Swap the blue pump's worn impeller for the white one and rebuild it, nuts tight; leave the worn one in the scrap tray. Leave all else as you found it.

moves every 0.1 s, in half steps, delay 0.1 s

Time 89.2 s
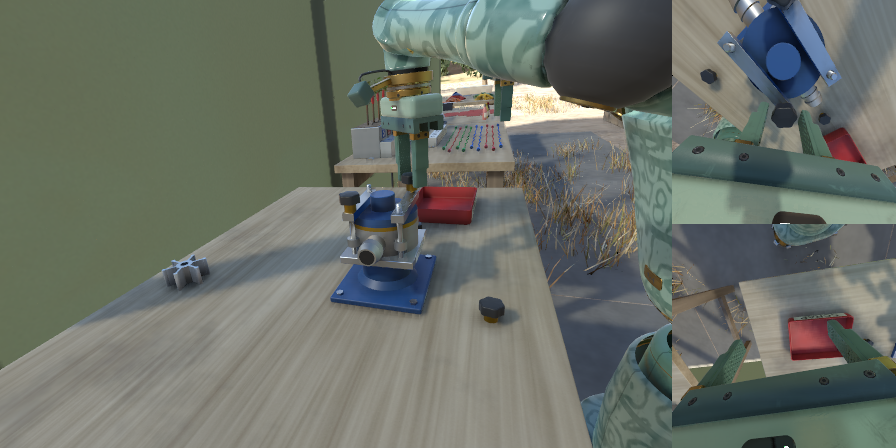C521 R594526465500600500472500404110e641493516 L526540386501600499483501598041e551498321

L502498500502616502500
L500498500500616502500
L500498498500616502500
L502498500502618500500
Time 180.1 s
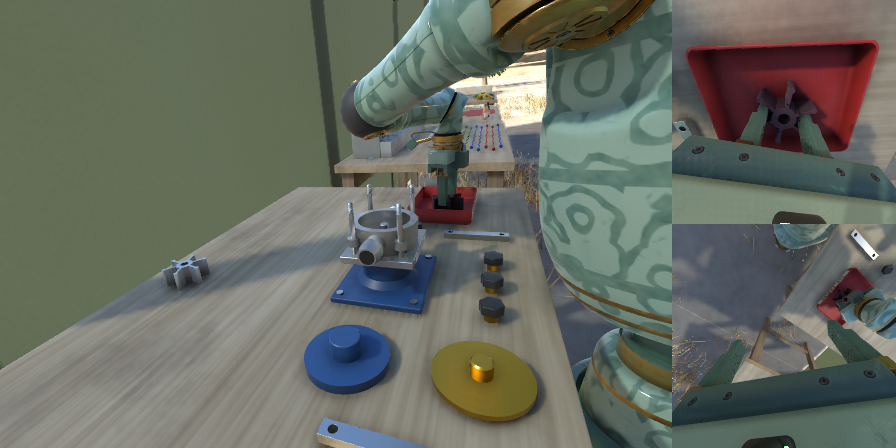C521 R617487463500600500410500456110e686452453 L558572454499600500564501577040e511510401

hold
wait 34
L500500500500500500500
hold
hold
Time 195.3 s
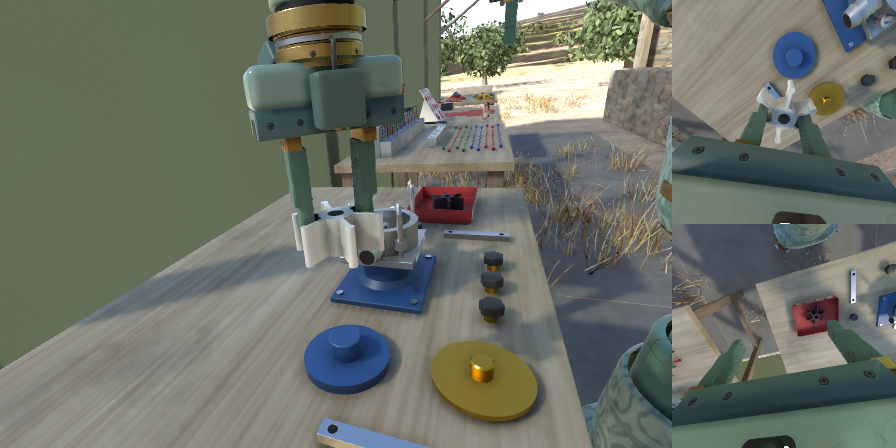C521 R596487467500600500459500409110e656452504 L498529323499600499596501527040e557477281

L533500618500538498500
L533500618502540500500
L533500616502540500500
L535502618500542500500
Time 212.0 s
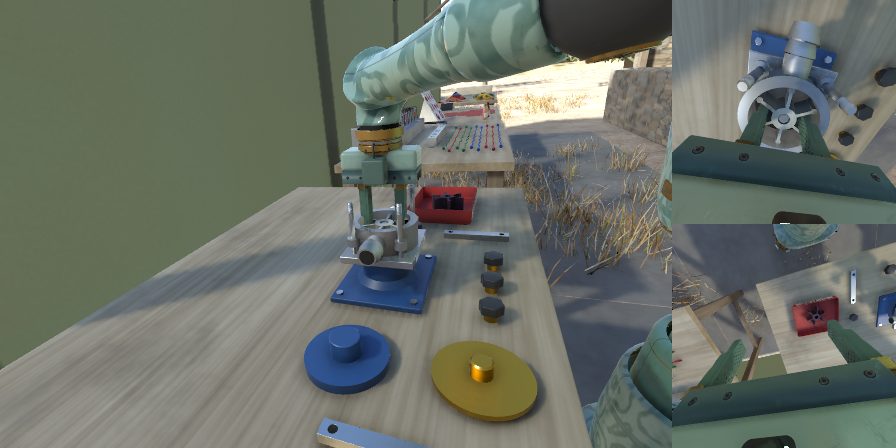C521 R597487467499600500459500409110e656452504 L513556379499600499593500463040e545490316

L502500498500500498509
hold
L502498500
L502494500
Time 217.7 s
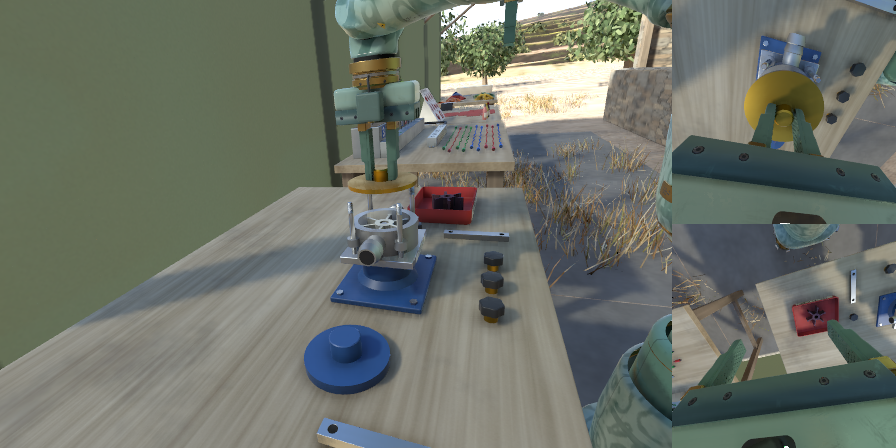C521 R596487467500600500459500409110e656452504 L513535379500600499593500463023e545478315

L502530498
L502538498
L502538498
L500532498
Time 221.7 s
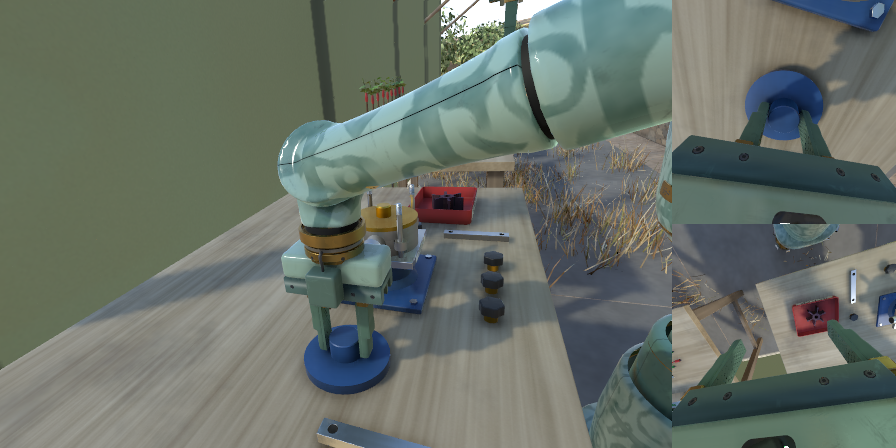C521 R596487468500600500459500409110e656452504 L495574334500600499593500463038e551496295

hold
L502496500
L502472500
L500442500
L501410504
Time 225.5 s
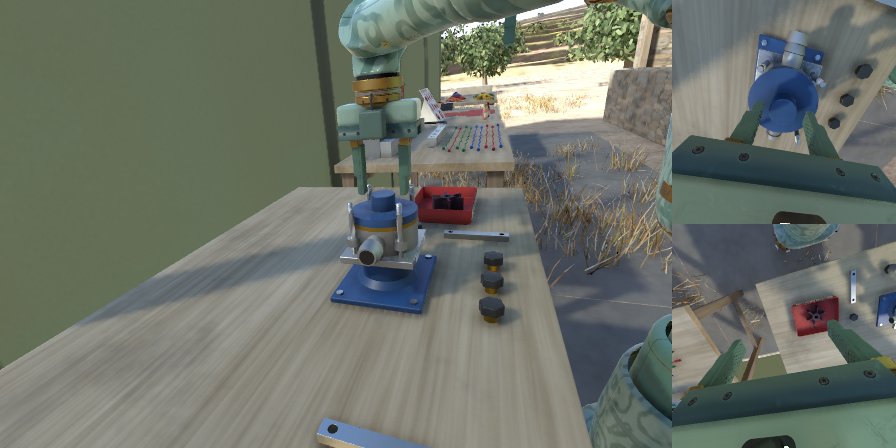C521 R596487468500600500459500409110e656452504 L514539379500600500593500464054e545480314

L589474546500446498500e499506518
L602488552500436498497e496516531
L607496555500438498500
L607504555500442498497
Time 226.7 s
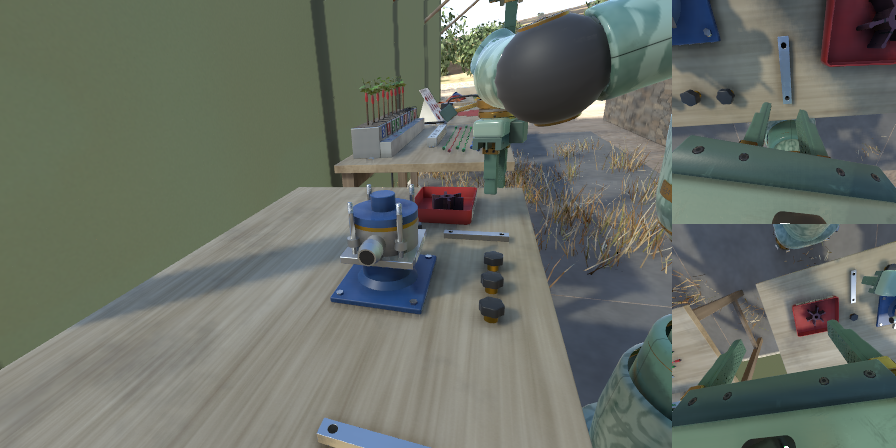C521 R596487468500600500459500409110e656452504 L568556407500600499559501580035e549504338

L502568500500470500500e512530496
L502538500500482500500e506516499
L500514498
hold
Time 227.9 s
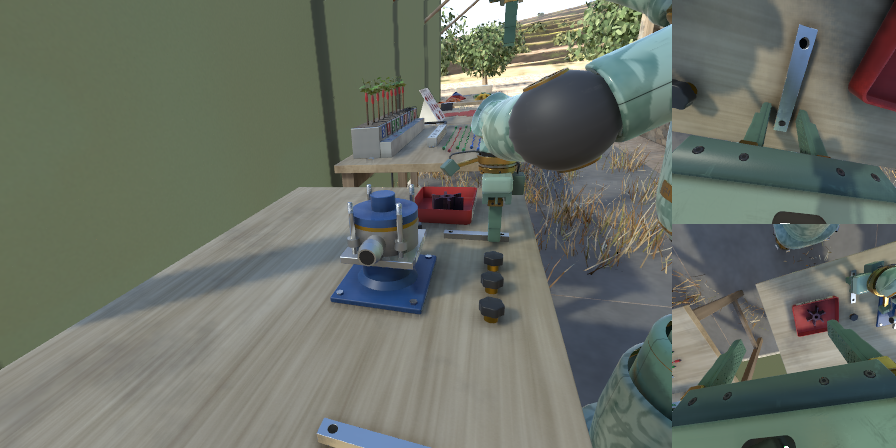C521 R596487468500600500459500409110e656452504 L568577407500600499537501593035e553514338

L500504500500500502465e498494500
hold
hold
hold
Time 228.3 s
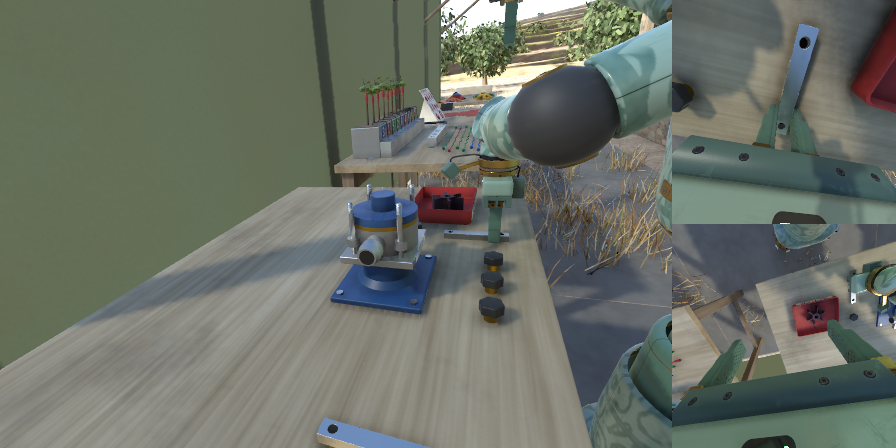C521 R596487468500600500459500409110e656452504 L568578408500600499537501593018e552513339

L500484500500506500500
L502458500500514500500
L500424498502528500500
L497396496500544500500
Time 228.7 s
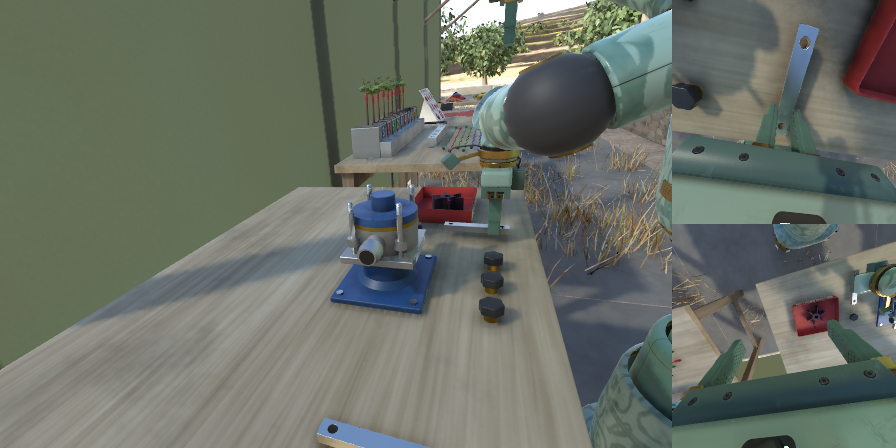C521 R596487468500600500459500409110e656452504 L568572407500600499545501589018e551510339

L486384488500558500500
L470384476500566500500
L452398460500570500500
L431418445500572500500
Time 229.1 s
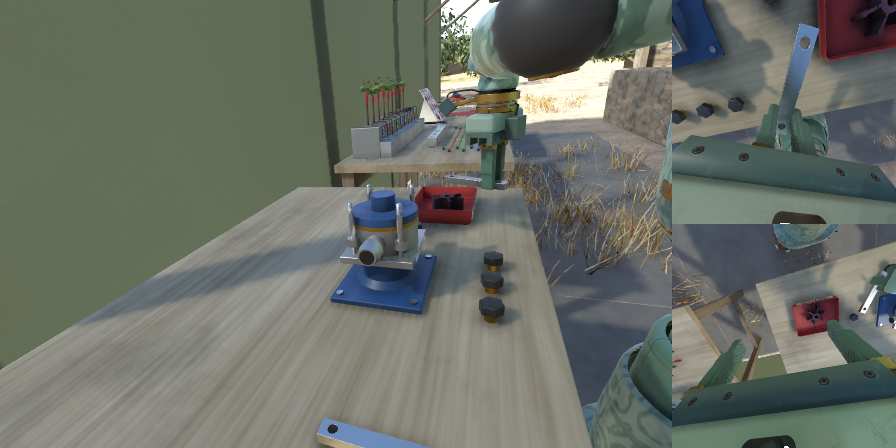C521 R597487468500600500459500409110e656452504 L562545402500600500583500556018e545487332

L416442433500570500500
L407468427498564502500
L404486423500558502500
L404494423500556502500
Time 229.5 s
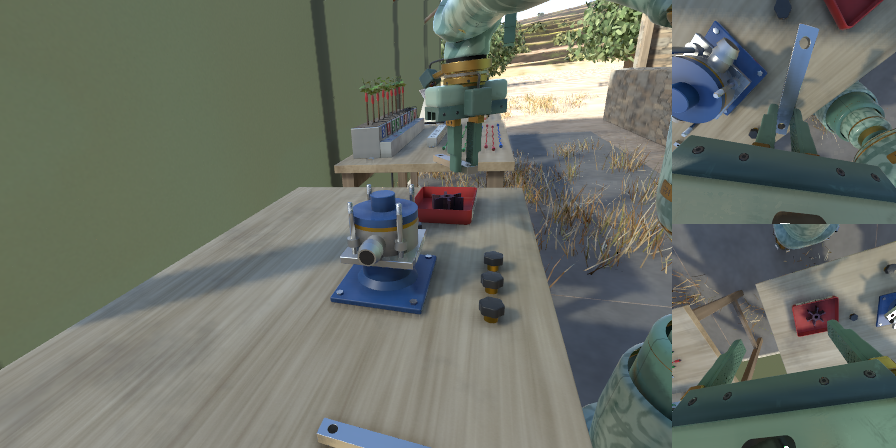C521 R596487468500600500459500409110e656452504 L542537387500600500600500509018e545477315

L404496425500554502500
L407496427500552502500
L422498438500544502500
L443498454498532502500
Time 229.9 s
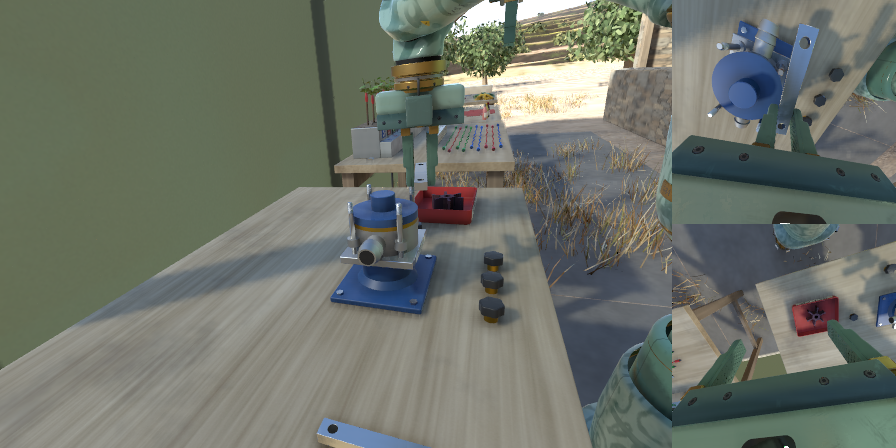C521 R596487468500600500459500409110e656452504 L524537372500600500597500475018e547475306

L468498472498520502500
L489496492
hold
hold
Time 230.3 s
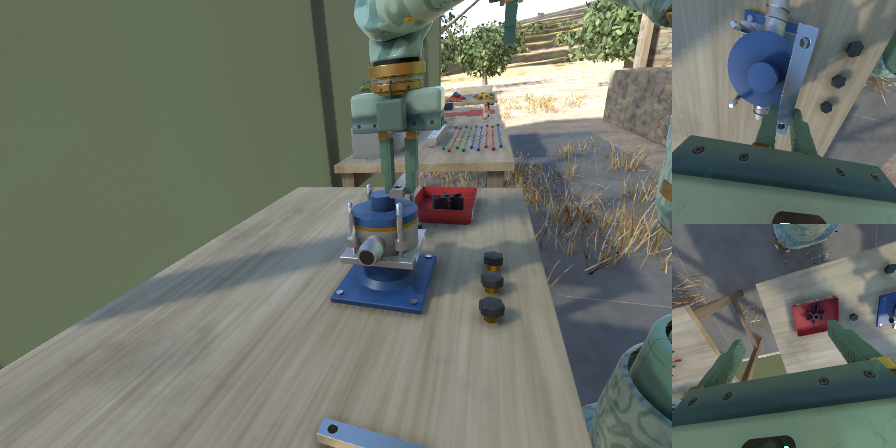C521 R596487468500600500459500409110e656452504 L518537368499600499593500463018e548474303

L502498500
L502504500
L502512500
L502518502502498498500
L502522502
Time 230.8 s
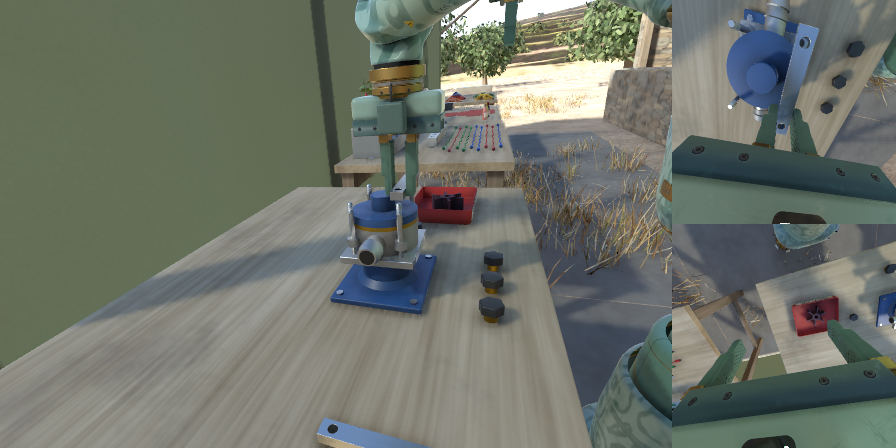C521 R596487468500600500459500409110e656452504 L518538368499600499593500463018e548475303

L502522500
L502522500
L502516500
hold
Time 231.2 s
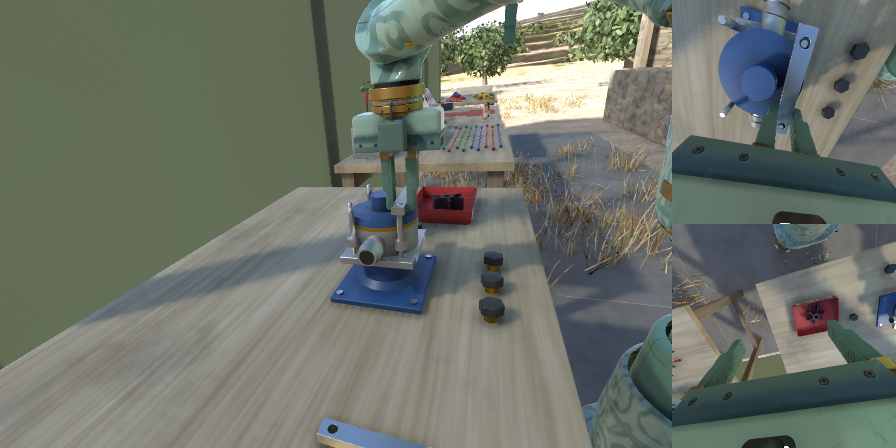C521 R596487468500600500459500409110e656452504 L518544368500600500593499464018e548478303

hold
hold
L500504502
L499502506
hold
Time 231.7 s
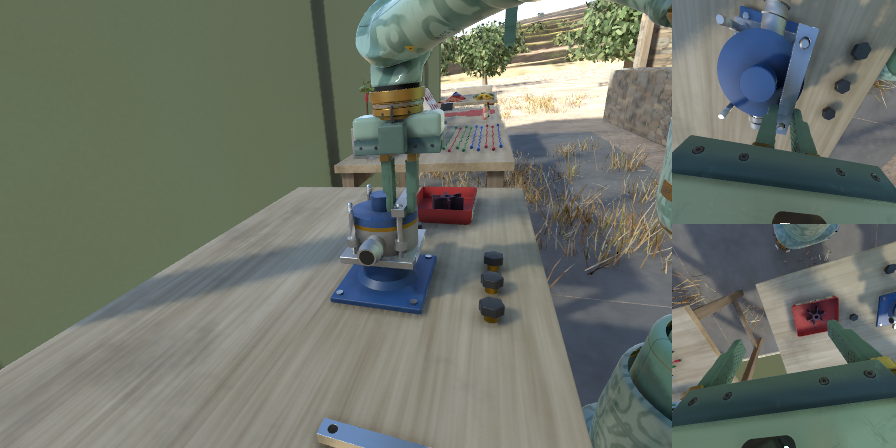C521 R597487467500600500459500409110e656452504 L518544368500600500593499464018e547478303

hold
L504502497
L507502491
L507502491500500500500
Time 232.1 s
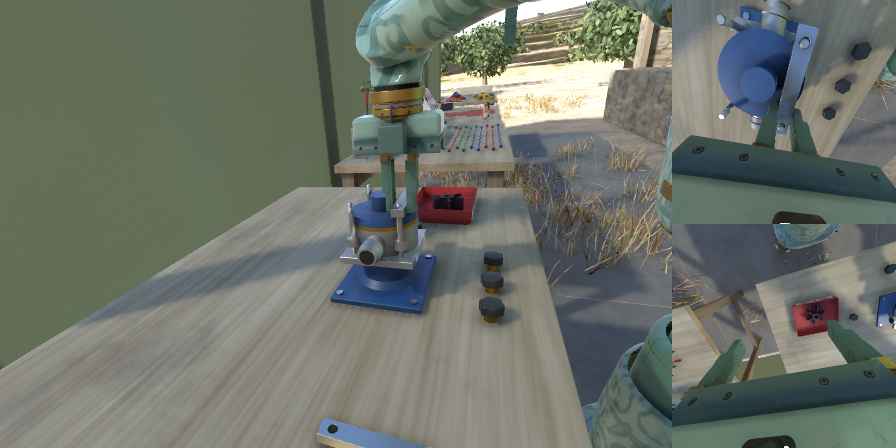C521 R596487468500600500459500409110e656452504 L518544368500600500593500464018e547478303

hold
L504502497
L502504502
hold
hold
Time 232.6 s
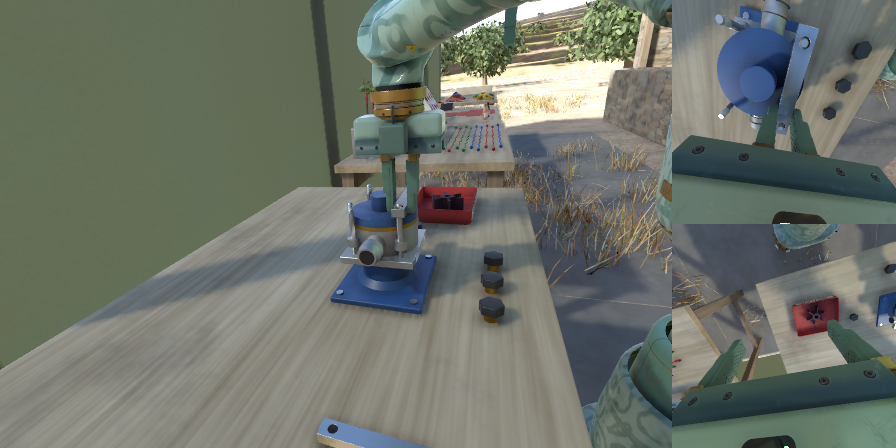C521 R597487468500600500459500409110e656452504 L518544368500600500593500463018e548478303

L502504500
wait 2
L506502501
L510502503
L512502502
L510502503
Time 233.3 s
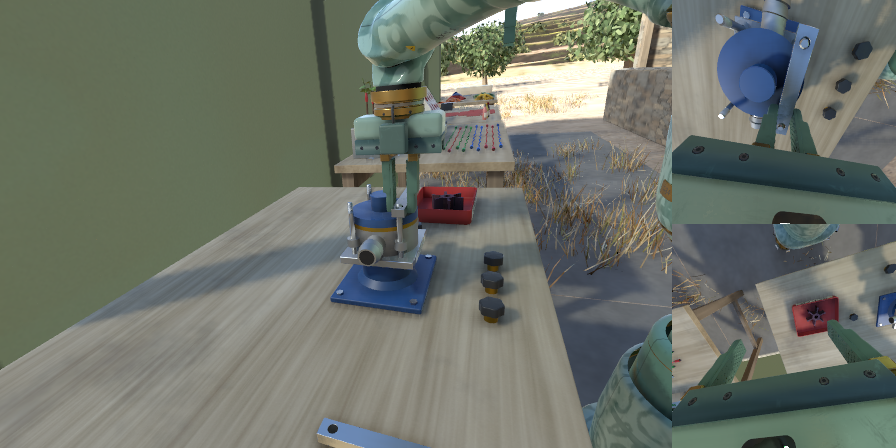C521 R596487467500600500459500409110e656452504 L518544368499600500593501464018e548478303

L502502500
L493502495
L491502495
hold
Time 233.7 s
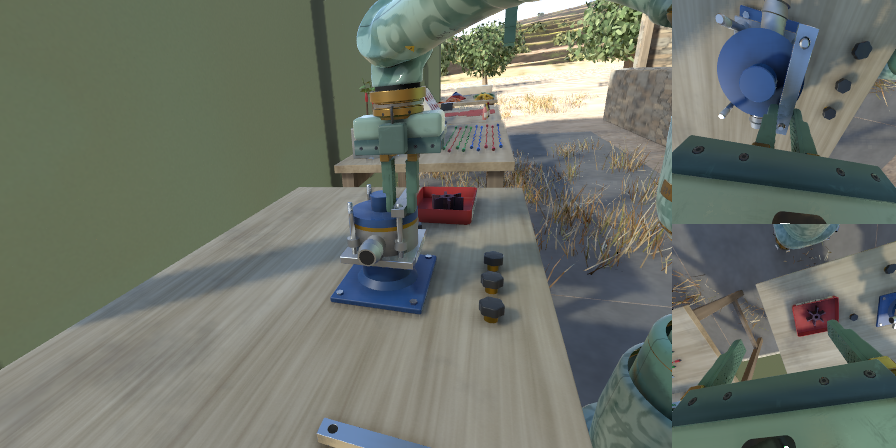C521 R597487468500600500459500409110e656452504 L518544367500600499593500464018e547478303

L502500500
L506500501
hold
hold
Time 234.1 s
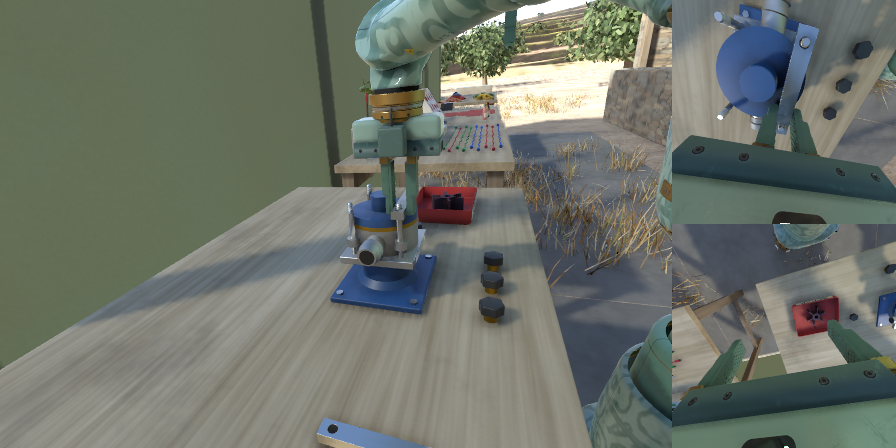C521 R596487468500600500459500409110e656452504 L518545368500600500593500464018e548478303

hold
L502502500
L502508500500500500512
L502508500
hold
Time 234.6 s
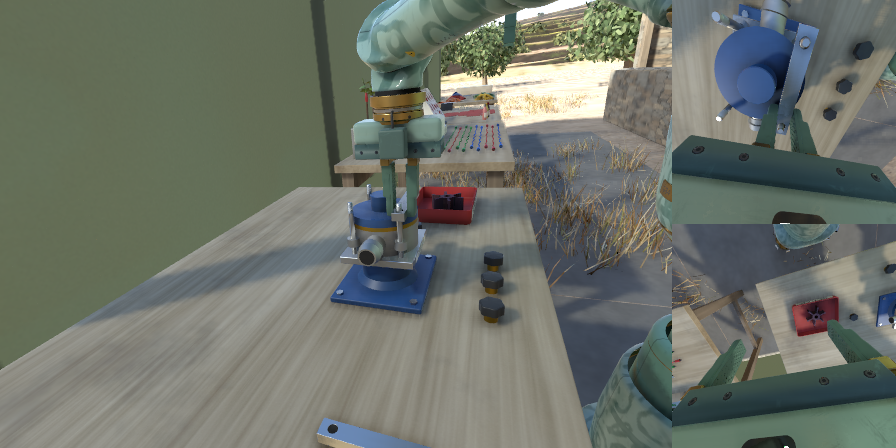C521 R596487468500600500459500409110e656452504 L518546368500600500593500464023e547479303

hold
L500496498
L500476498
L501456496
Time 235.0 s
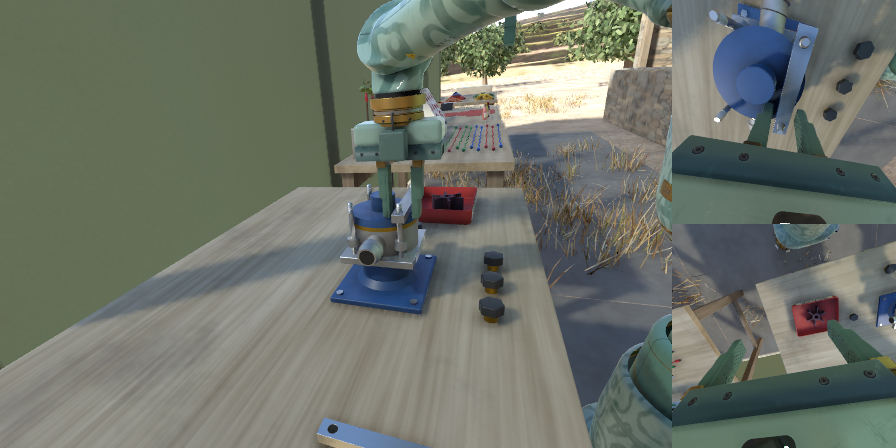C521 R596487468500600500459500409110e656452504 L518545367500600500593500464030e547479303

L500450484500496500500
L497456464500486500500
L492470430500466500500
L485486399500448500500
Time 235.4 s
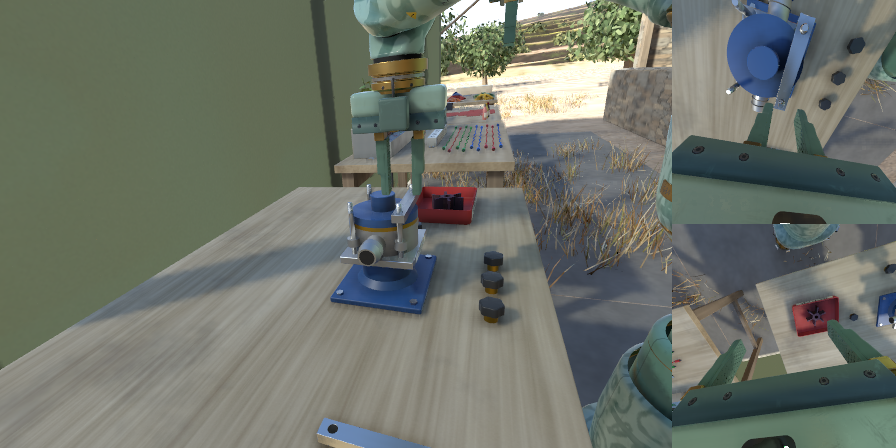C521 R597487468500600500459500409110e656452504 L518536362500600500596500472030e549474299

L484494387500444500500
L485498385500448498503
L486500387500450498500
L486500387498452500500
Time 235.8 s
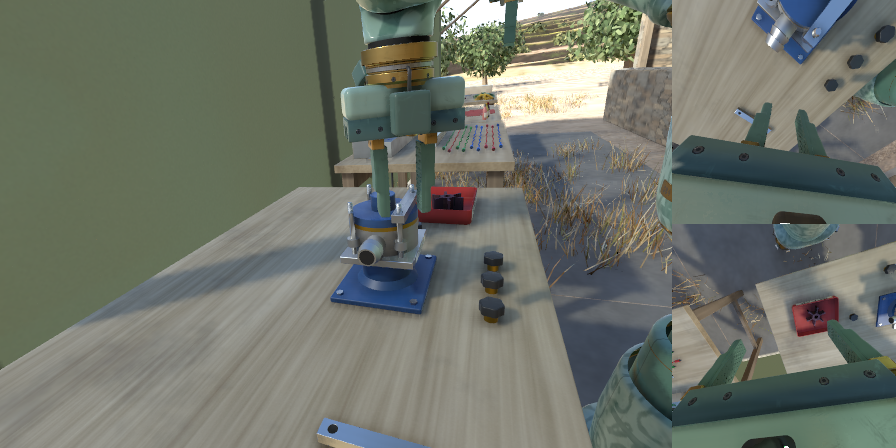C521 R596487467500600500459500409110e656452504 L515535337500600500599500512033e557475282

L485500385498452500500
L486508387500448500500
L487532399500442500500
L490560415498438500500
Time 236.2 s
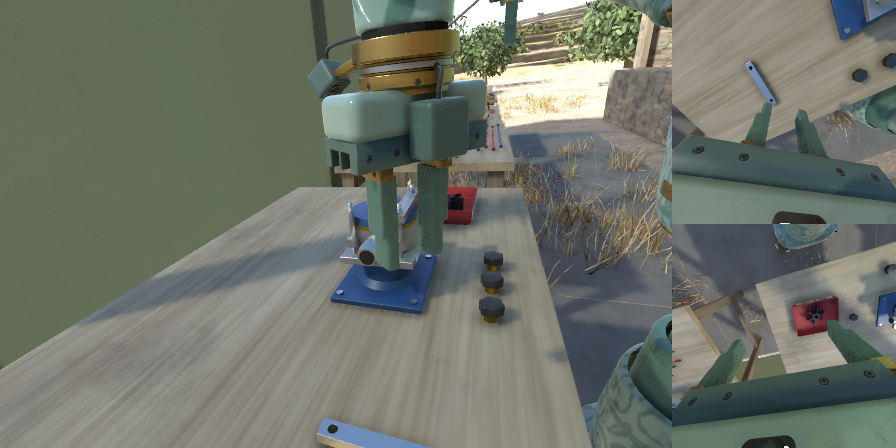C521 R597487467500600500459500409110e656452504 L511536312500600501587500550033e567478269

L492586445498442500500
L496602472500446500500
L499606490500450500500
L500600500500456500500
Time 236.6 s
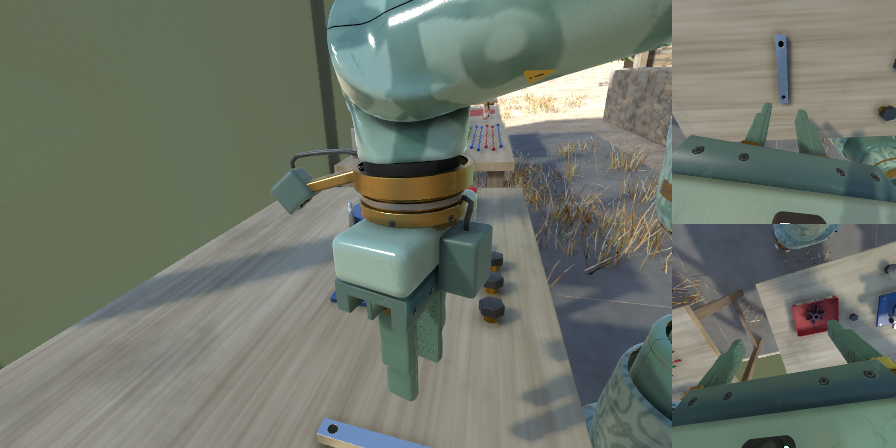C521 R596487468500600500459500409110e656452504 L510556301501600500557500582033e570484265

L501578504500468502500
L500552502500478502500
L502524502
hold
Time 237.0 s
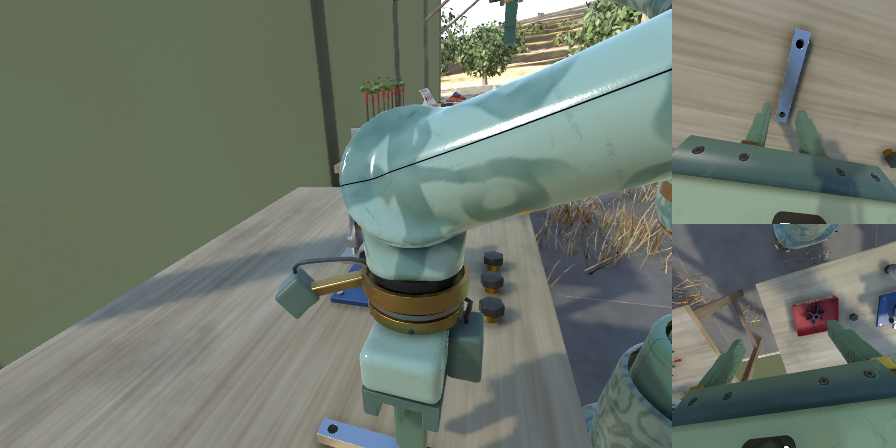C521 R596487467500600500459500409110e656452504 L510571301500600500537500593033e568489268

L500498502
L500498502500500500500
L500500500
L500510500
L500522500
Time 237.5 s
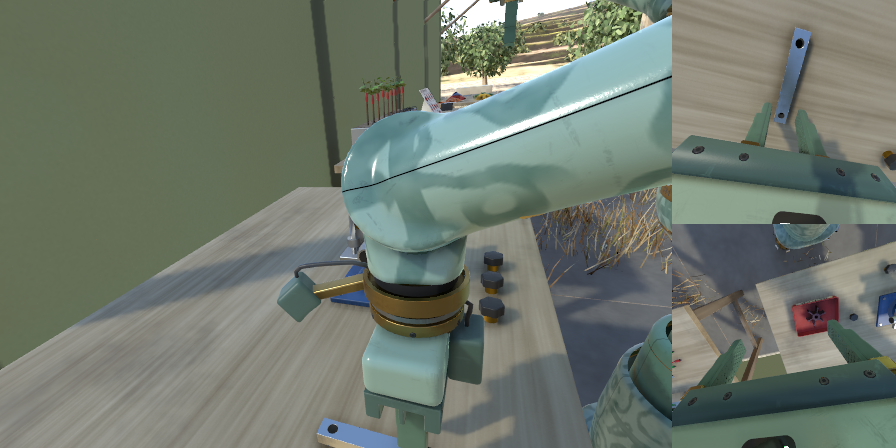C521 R596487468500600500459500409110e656452504 L510571302500600500537500593033e568489268

L500526500
L500524500
L500516500
L502506500500500500467
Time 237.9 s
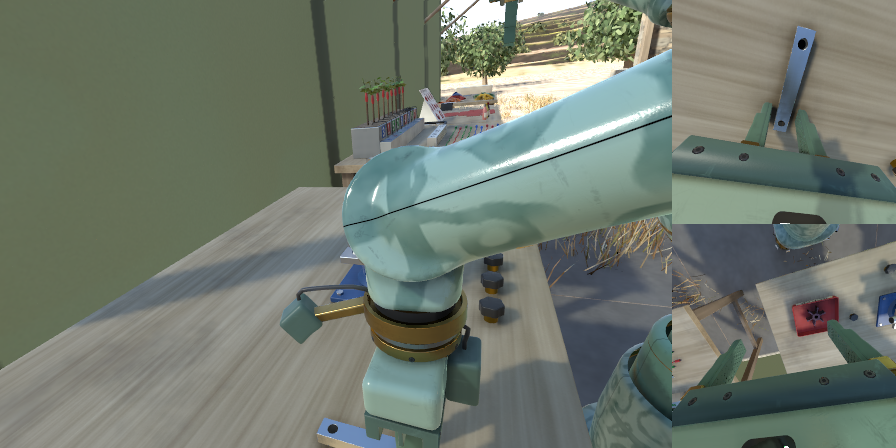C521 R596487467500600500459500409110e656452504 L510577302500600500537500593033e566491270

hold
hold
L500500500
L500496500
L500474500500508502500
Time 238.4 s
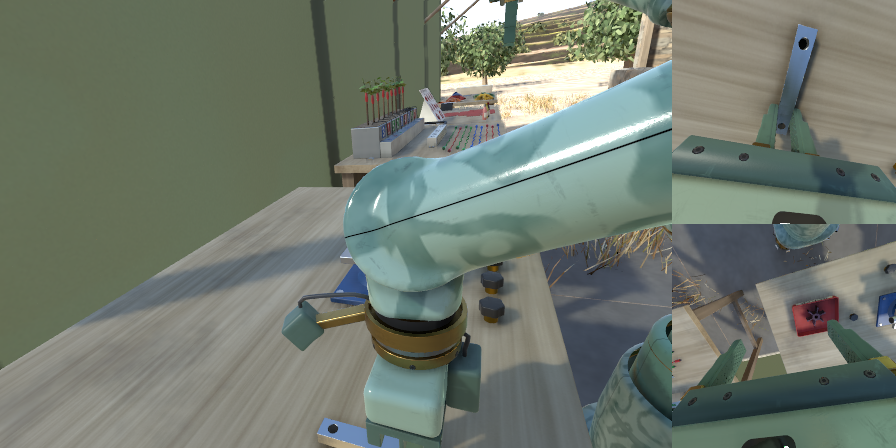C521 R596487468500600500459500409110e656452504 L510578302501600500537500593018e566491270

L500444500500518502500
L503412504500532500500
L501390508500544500500e510462486
L499386524500554500500
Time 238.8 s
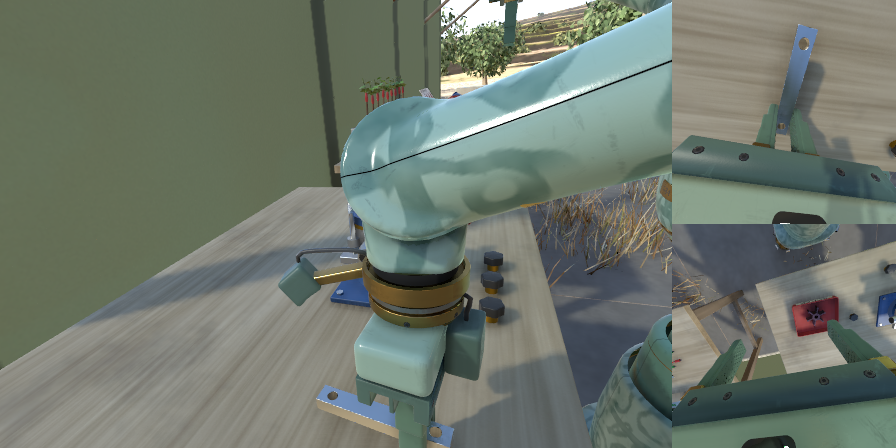C521 R596487467500600500459500409110e656452504 L510566302500600500550500587018e569488267

L496392543498560500500
L494408568498564498500
L491426590500564498500
L489452607500560500500
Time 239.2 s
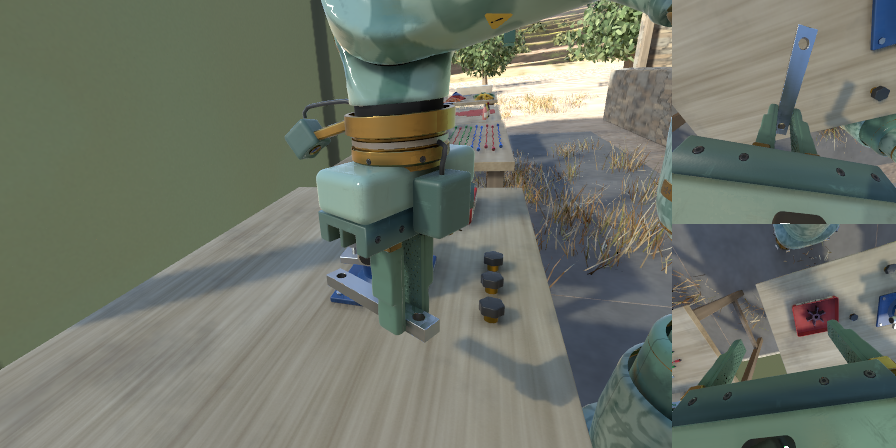C521 R597487467500600500459500409110e656452504 L509544311500600499582500557018e567480269

L488474615500556500500
L489488617502552500500
L489494619502548502500
L489498619502546502500e458490589
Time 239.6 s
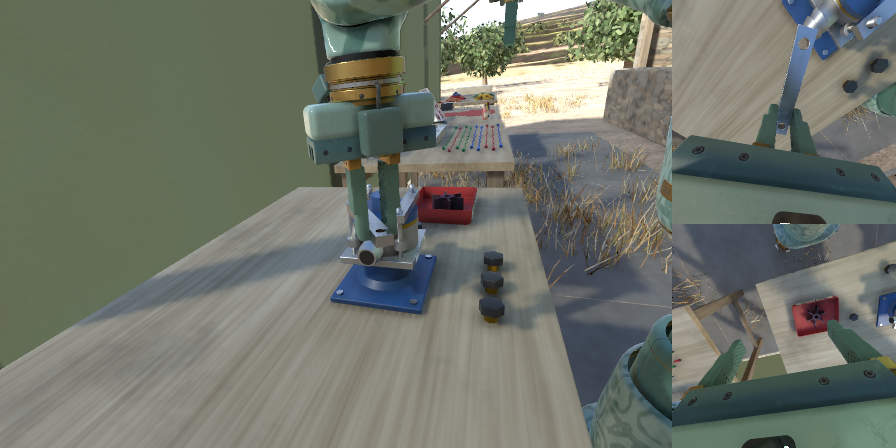C521 R596487468500600500459500409110e656452504 L506537336501600499599499516018e555477284

L489498619502546500500e464486598
L488498615500546502500e470496599
L489498607500542502500e480498596
L494500582502532500500
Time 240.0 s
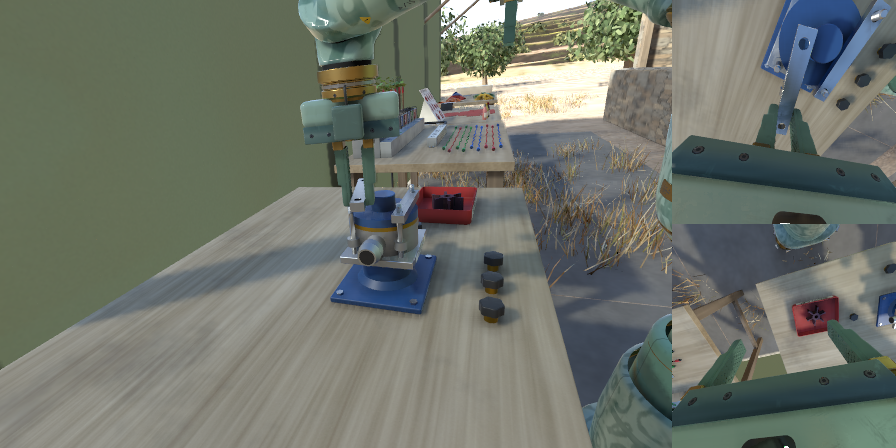C521 R596487468500600500459500409110e656452504 L503537362500600499598500481018e547475306

L494498553502522502500
L497500525
L501498506502502500500
hold
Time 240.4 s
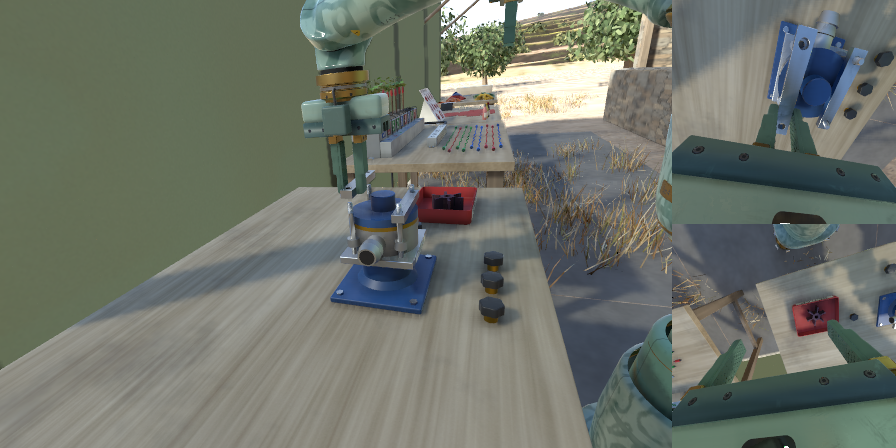C521 R596487468500600500459500409110e656452504 L501537375500600499593500463018e545475318

L500496498500500500500
hold
L502500500
L502508498
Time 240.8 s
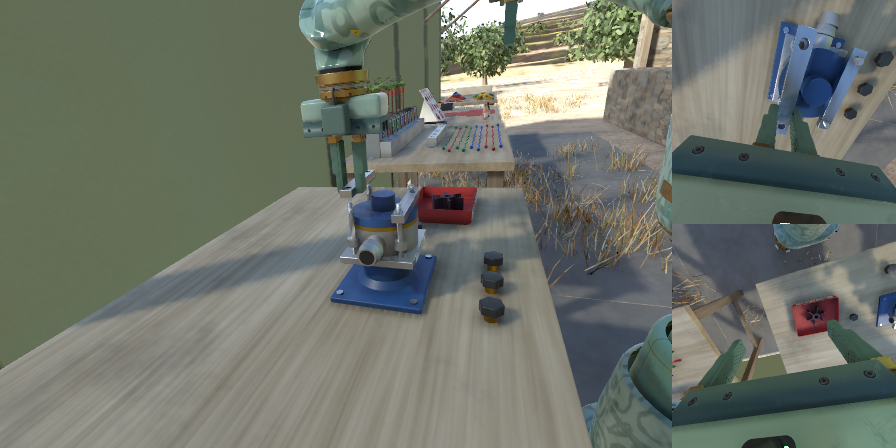C521 R596487468500600500459500409110e656452504 L501537375500600499593500463018e545475318

L500514498
L500520498
L500522500
L502520500
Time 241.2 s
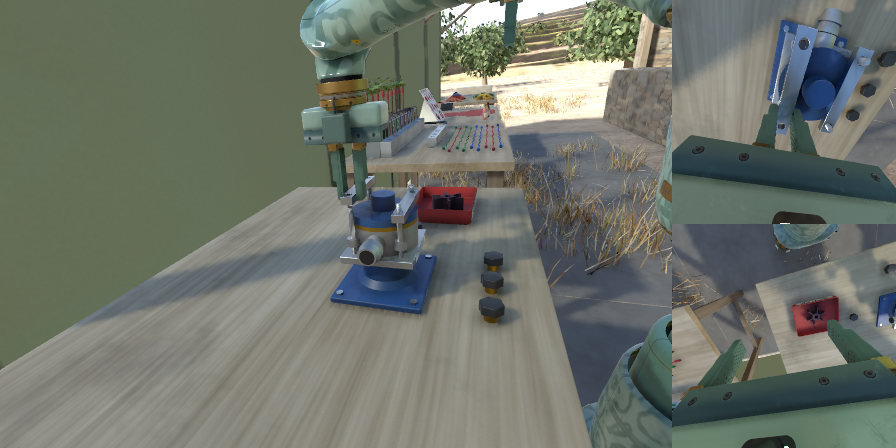C521 R596487468500600500459500409110e656452504 L501541374500600499593500463018e545477318

L502518500
hold
hold
hold
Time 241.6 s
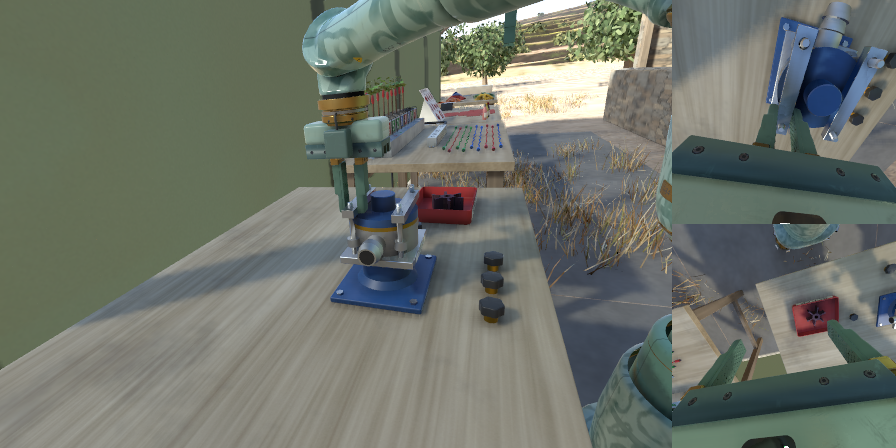C521 R596487468500600500459500409110e656452504 L501545374500600499593500463018e545479318

L502498500
hold
L500504500
L500508500500500500513
hold
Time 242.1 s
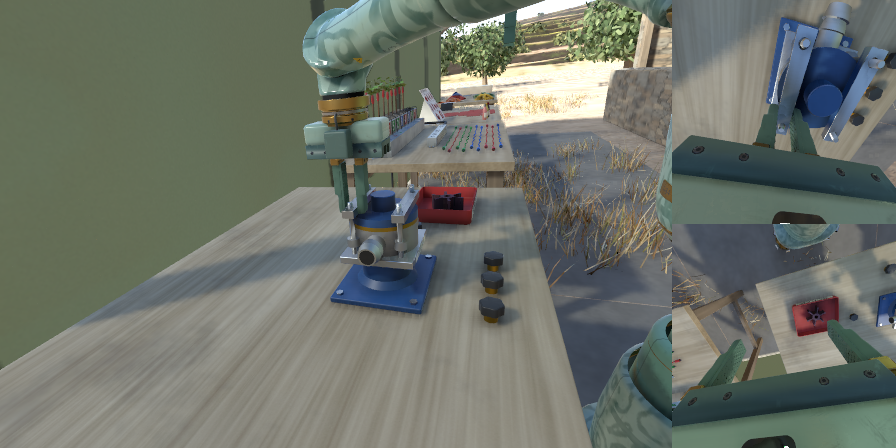C521 R596487468500600500459500409110e656452504 L501545374500600499593500463018e545479318

hold
L502500500
L502496500
L502476500
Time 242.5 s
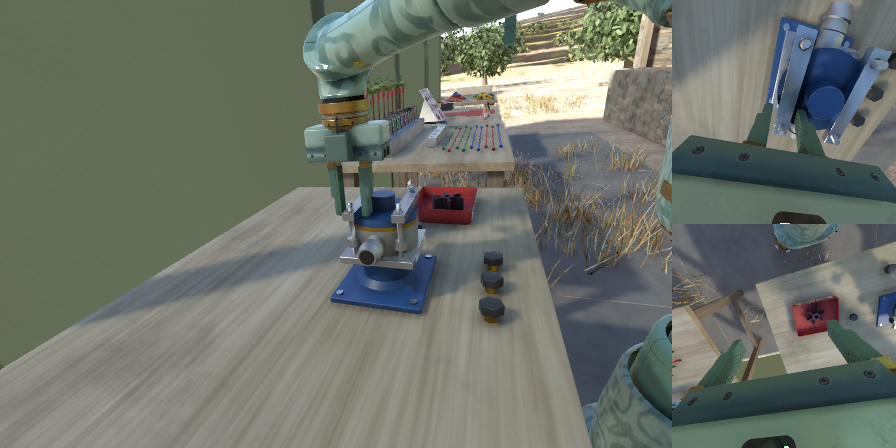C521 R596487468500600500459500409110e656452504 L501546374500600499593500463031e545480319

L502452498500498500500
L506434497500482500500
L515430492500462500503
L548450469500442500500
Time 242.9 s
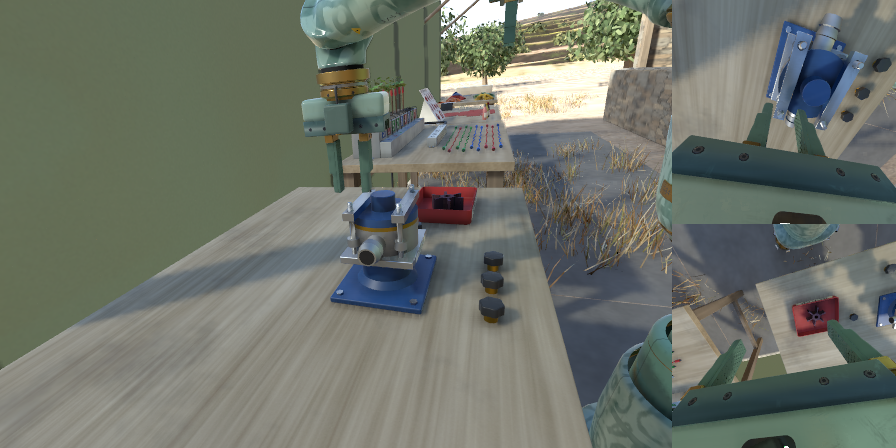C521 R596487468500600500459500409110e656452504 L502535374500600499596500472031e545475317

L583476444500426500503
L599492431500422500500
L603498431500422498500
L605500432500422498500
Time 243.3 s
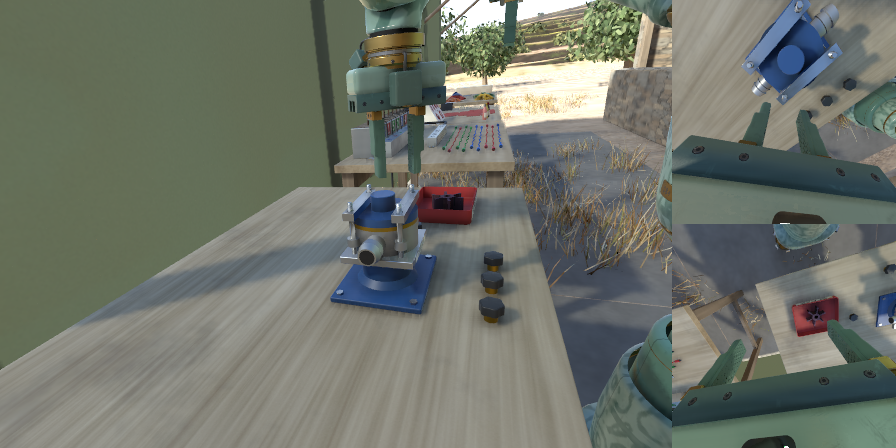C521 R596487467500600500459500409110e656452504 L520530362499600500596501526036e549472300

L604506434500420498505
L589526443500418498500
L568554454501416496500
L539588474501416496500
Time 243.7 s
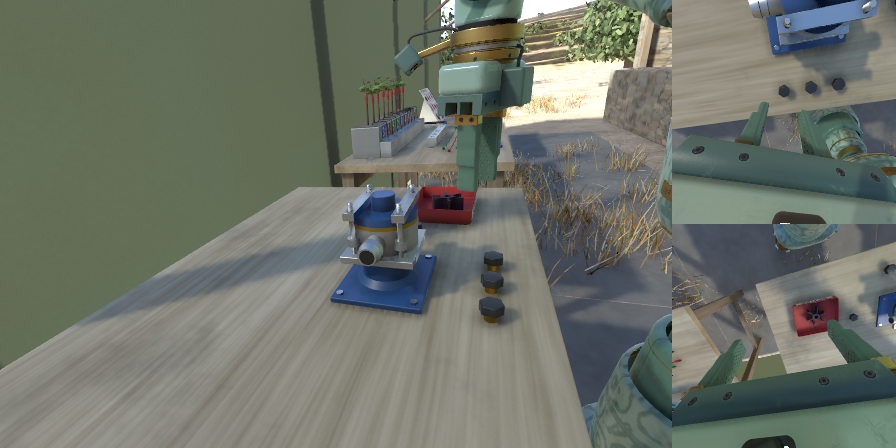C521 R597487467500600500459500409110e656452504 L540534350499600500563501577041e557476281

L513610492500422498504
L502616500500426498500
L502608500500430500500
L502584498500446500500
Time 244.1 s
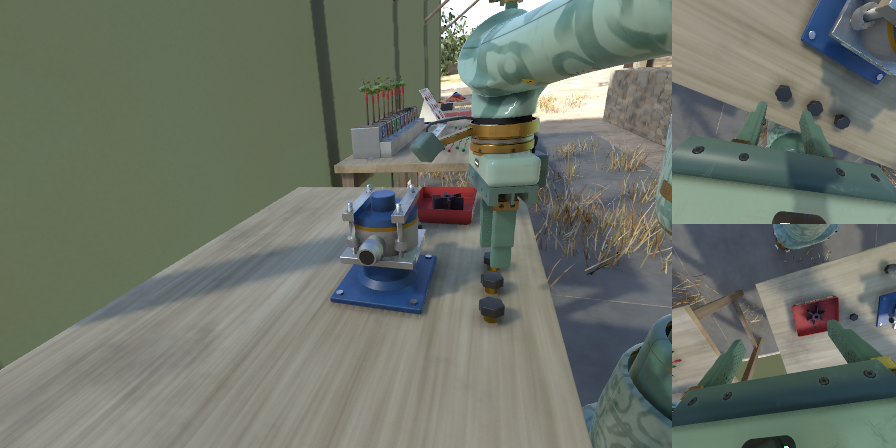C521 R596487468500600500459500409110e656452504 L543557348500600500509500600045e559488278

L500556500500464500500
L500528500500482502500
hold
L502498500500500500500
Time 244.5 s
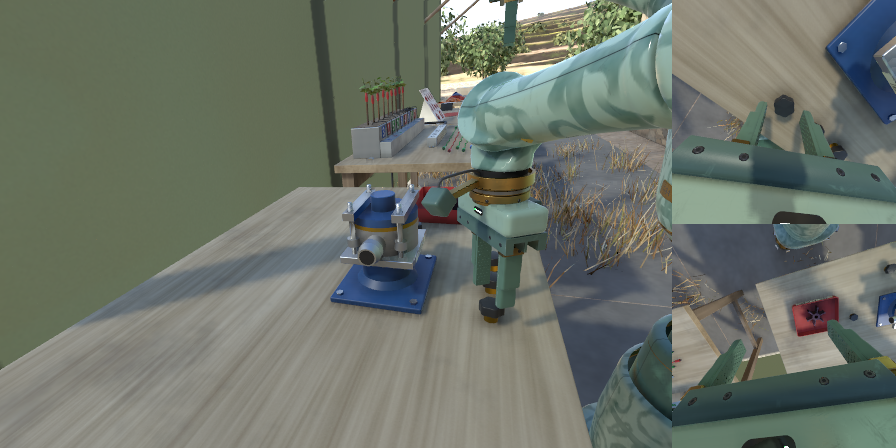C521 R596487468500600500459500409110e656452504 L543568347500600499486501599045e559495280

hold
L500500500500504500500
L496508499500524500500
L493518497500542500500
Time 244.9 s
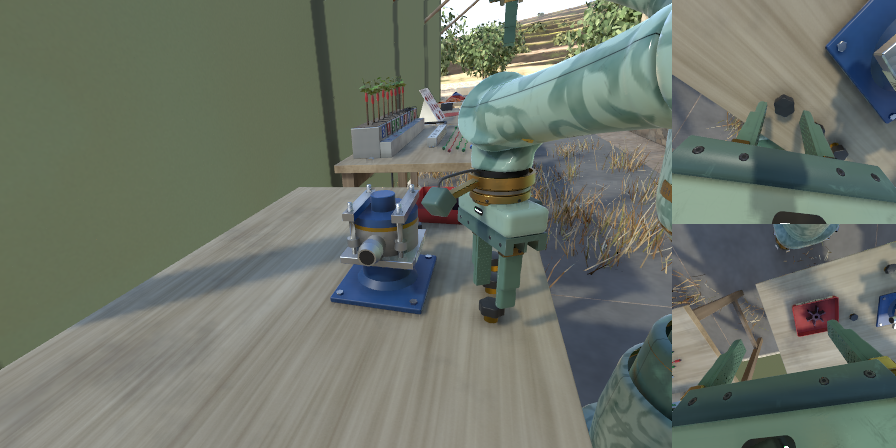C521 R596487468500600500459500409110e656452504 L543568347500600499489501599045e559495280

L495530497500530500500
L500538498
L502528500500502500500
L500512500500500500460
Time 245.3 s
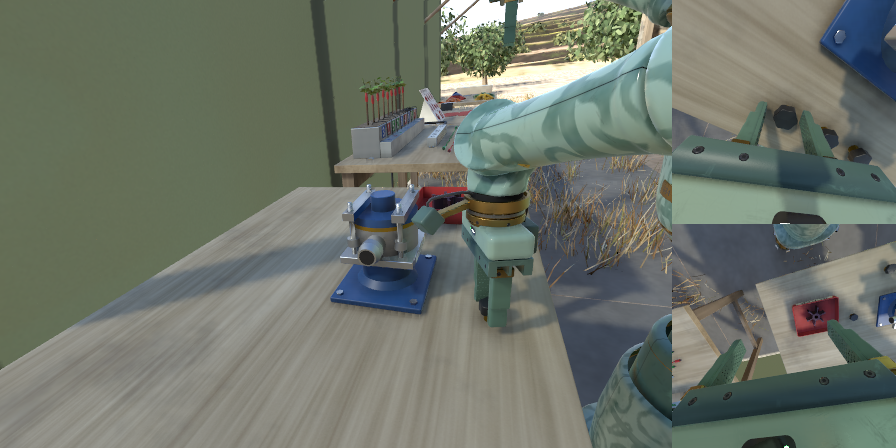C521 R596487468500600500459500409110e656452504 L543575347500600499507501600045e559497281

L500502500500500502460
L502500500500500502460
L502500500500500500490
L500494500500498500490
